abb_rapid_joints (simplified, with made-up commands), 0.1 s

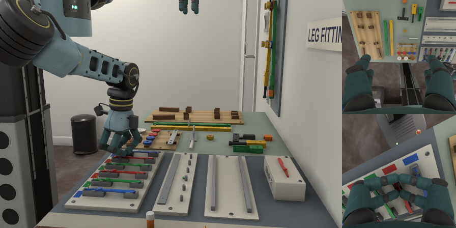R joints 38 53 -87 121 47 -74 8, 270 -159 10, -8 3 -100, 43 90 -1, 0, tips 19 -6 109, 19 7 109, -19 8 109, -19 -8 109. L joints 114 39 -92 102 -69 99 -25, 434 125 409, 0 0 -100, 0 -100 0, 112, tips 19 66 131, 19 -66 131, -19 -66 131, -19 66 131. Torso joints 800. Base. Camera 515 -957 316, -13 97 -23, 99 13 -1
T_ROB_R: MoveAbsJ [38.0,52.8,-86.8,120.8,47.3,-74.2,8.0], v10, fine, tool0;
T_ROB_R: g_MoveTo 0.0;
T_ROB_R: Set_thumb [18.6,-6.4,108.6];
T_ROB_R: Set_index [18.6,6.7,108.7];
T_ROB_R: Set_middle [-18.6,8.1,109.0];
T_ROB_R: Set_ring [-18.6,-7.7,109.0];
T_ROB_L: MoveAbsJ [114.2,38.7,-91.7,102.3,-68.6,99.0,-24.9], v10, fine, tool0;
T_ROB_L: g_MoveTo 111.7;
T_ROB_L: Set_thumb [18.6,66.1,131.0];
T_ROB_L: Set_index [18.6,-66.1,131.0];
T_ROB_L: Set_middle [-18.6,-66.1,131.0];
T_ROB_L: Set_ring [-18.6,66.1,131.0];
Set_torso [800.1];
Set_base [0.0,0.0,0.0];

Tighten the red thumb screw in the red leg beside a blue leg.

T_ROB_R: MoveAbsJ [31.7,52.4,-80.1,120.8,44.3,-73.8,39.9], v300, fine, tool0;
T_ROB_R: Set_thumb [18.6,-5.7,108.1];
T_ROB_R: Set_index [18.6,5.5,108.0];
T_ROB_R: Set_middle [-18.6,6.1,107.8];
T_ROB_R: Set_ring [-18.6,-5.8,107.8];
Set_base [-0.1,0.0,0.0];
